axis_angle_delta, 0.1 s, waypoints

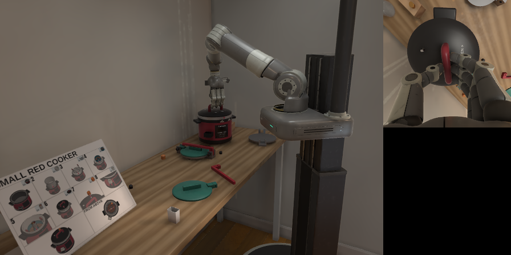R 283 -590 248, 0 -1 -100, -24 97 -1, 12, tips 0 -18 175, 30 13 176, 0 17 177, -30 21 179. Base. Camera 554 1142 607, -6 -96 -28, -100 8 -5

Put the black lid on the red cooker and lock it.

position: 0.1 0.1 -1.0; rotation: 0.02 0.09 -1.00 5.3; gripper: 0.0; thumb: 0.0 2.7 -1.4; index: 0.0 -1.0 -0.4; middle: 0.0 -1.5 -0.6; ring: 0.0 -2.1 -0.7
base: 0.0 0.0 -0.1
